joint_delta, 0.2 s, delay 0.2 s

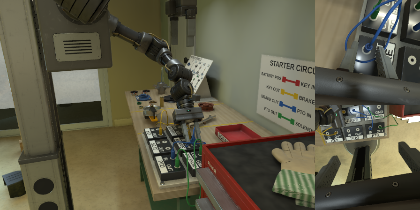R joints 140 26 -115 141 -54 27 -156, 343 -177 421, 0 0 -100, 0 -100 0, 110. L joints 64 9 -108 88 -27 -8 62, 414 -113 61, -6 -66 -75, -100 8 0, 34. Torso joints 875. Base. Camera 54 -879 454, 27 92 -29, 96 -29 -3

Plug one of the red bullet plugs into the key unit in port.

R501500501499500502500500 L514515497525499498511499 T499 B500500500
